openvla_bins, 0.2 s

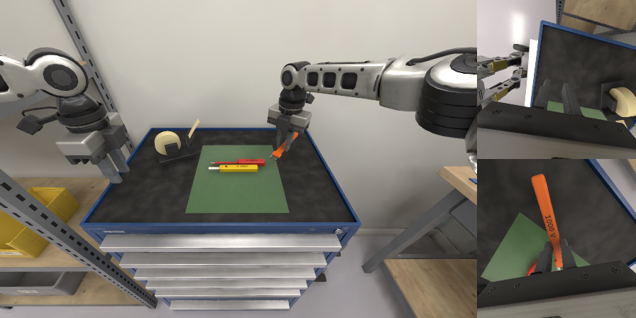R 144 -44 567, 0 77 64, 80 38 -47, 17. L -270 31 399, 0 77 64, 0 -64 77, 24. Base. Head 0 40. Camera 402, 0 -77 -64

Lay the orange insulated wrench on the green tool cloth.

89 134 121 128 181 174 20 128 128 128 128 128 128 55 128 128 128 128 128
